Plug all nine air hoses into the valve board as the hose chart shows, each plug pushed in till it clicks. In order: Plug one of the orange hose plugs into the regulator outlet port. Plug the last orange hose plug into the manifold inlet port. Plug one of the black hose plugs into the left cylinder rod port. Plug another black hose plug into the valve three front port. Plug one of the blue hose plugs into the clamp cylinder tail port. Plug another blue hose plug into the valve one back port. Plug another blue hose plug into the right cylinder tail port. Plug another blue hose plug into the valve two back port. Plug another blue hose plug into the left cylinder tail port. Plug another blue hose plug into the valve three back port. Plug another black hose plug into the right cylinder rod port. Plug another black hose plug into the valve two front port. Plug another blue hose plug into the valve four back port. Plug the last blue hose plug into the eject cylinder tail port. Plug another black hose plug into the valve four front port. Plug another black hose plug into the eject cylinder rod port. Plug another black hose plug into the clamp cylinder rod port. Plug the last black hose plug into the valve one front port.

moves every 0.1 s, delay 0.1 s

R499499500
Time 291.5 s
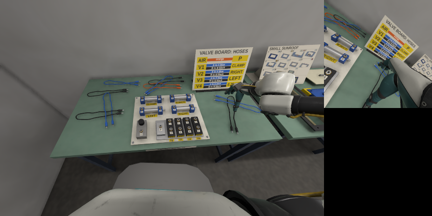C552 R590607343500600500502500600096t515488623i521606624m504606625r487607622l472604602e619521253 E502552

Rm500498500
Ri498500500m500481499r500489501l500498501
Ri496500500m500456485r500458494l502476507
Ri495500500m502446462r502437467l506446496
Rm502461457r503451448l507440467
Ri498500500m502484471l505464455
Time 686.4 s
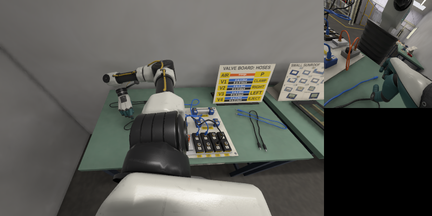C549 R456635350525595479519474405025t516519607i516574607m507543574r490540566l478539559e501564353 E415549

R514502535517520482500
R517503537518520482500
R522505540519515484500
R527508543520508487500
R532509542516494492500
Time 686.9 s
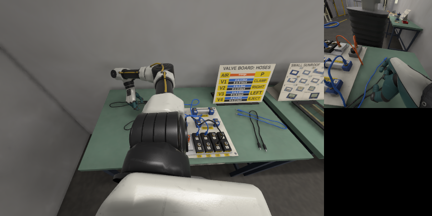C549 R466637372549587496482506402025t516519607i516574607m507543574r490540566l478539559e501568352 E415549

R536509537510479496500
R534508529503470499500
R530506522497467501500
R526505517492467502500
R522504514490469503500
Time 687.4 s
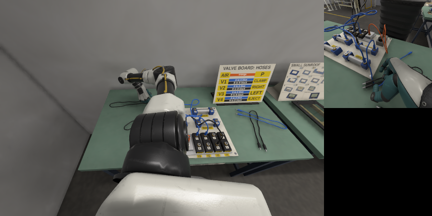C549 R483643391547585524523514404025t516519607i516574607m507543574r490540566l478539559e503570351 E415549

R518507510489471503500
R514512506490472503500
R509519500492477502500
R506523497496482500500
R503522495499488500500
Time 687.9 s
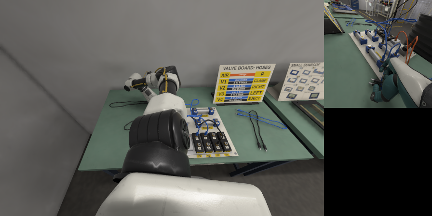C549 R489651396530591527565501424025t516519607i516574607m507543574r490540566l478539559e506570351 E415549

R500516494500492499500
R499507495500496499500
hold
hold
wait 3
R501496498
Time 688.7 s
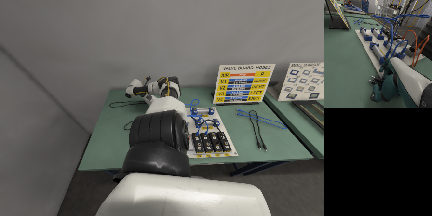C549 R489658395528591529573500431025t516519607i516574607m507543574r490540566l478539559e508581347 E415549

hold
hold
hold
R501506497500498500500
R501515496500496500500
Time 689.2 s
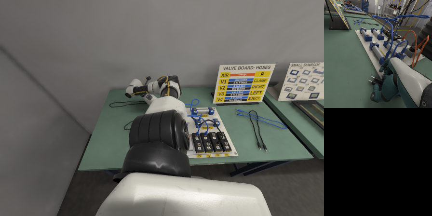C549 R490657395528591529573500431025t516519607i516574607m507543574r490540566l478539559e508580348 E415549

R500516496
R500512497
R500509498
R500507498
hold
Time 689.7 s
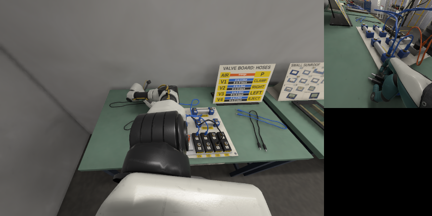C549 R490665394527592530575499434025t516519607i516574607m507543574r490540566l478539559e507590343 E415549

Rm499500500
hold
hold
Rt500502500i500497500
R500498498t501504500i501495500
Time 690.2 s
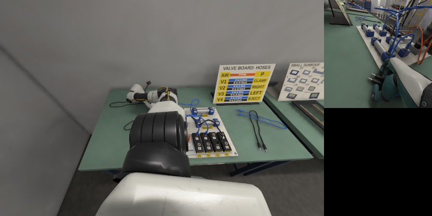C549 R490666394527591530575499434024t516520607i516574607m506543574r490540566l478539559e506592342 E415549

hold
Ri501495501
Rt500503500i500495501
Ri500495500
Rt500503500i500494500
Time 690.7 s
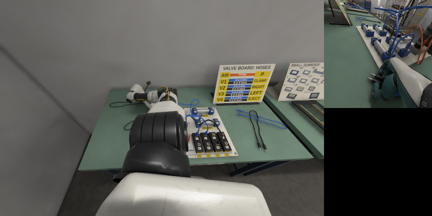C549 R490666394527591530575499434015t517525607i517566608m506543574r490540566l478539559e506592342 E415549

Rt501503500i501494500
Rt501503500i501494500
Rt500501499i500497499
Rt500504498i501496497m501500498r500500498l500500499
Rt500504498i501496497m501500497r500500497l501500497
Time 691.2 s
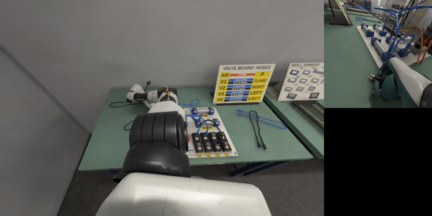C549 R490666394527591530575499434009t518528606i518560608m506543574r490540566l478539559e506592342 E415549

Rm500500497r500500497
Rt500503500i500497500m500500497r500500497l501500498
Rt500503500i500497500m500500497r500500497l500500498
Rt500503499i500496499m500500497l500500498
Rt500504499i501494498m500500497r500500497l501501498
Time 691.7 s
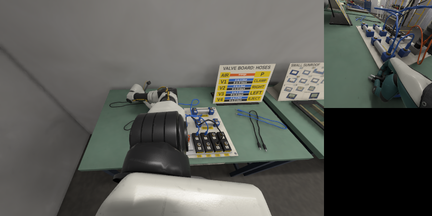C549 R490666394527591530575499434002t518533605i519557607m506543569r490540561l479539555e506592342 E415549

Rm500500497l501501498
Rt500504498i501493497m500500497r500501497l500501498
Rt500506498i501492497m500500497l500501498
Rm500501498
Rt500506497r500501499l500501499
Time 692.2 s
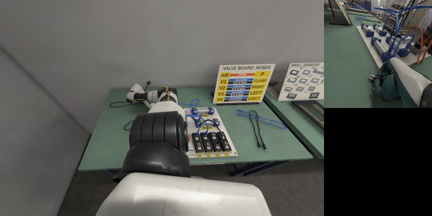C549 R490666394527591530575500434001t518534606i518557608m506544564r490541557l479541552e506592342 E415549

Ri502491496m500501499
R501496499501500501500
R501493499t500507497r499501499
R499488496501499501500
R495485491500499502500t500504498i500494497r500501499
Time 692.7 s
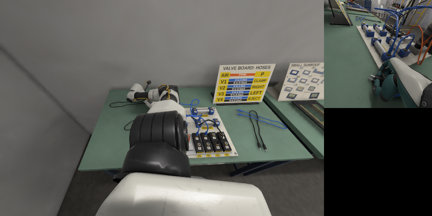C549 R490665394526591531575501434002t518534606i519556609m506545563r490542556l478542551e508589343 E415549

R489486484t500503498m500500501r500501500
R483488477500500502500t500504498r500500501l500500501
R480493474500500502500m500500502
R480498474500500503500r500500501l501499501
R483505478499500504500r500500501
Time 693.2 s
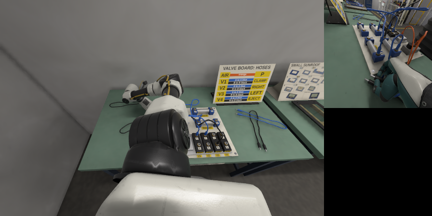C549 R482660385522592532576504435002t518534607i518556609m506545564r490542557l478542552e510578348 E415549

R489509484500500503500m500500501
R493511488500500503500l500500501
R496509491500500503500r500500501
R498504495m500500501
hold
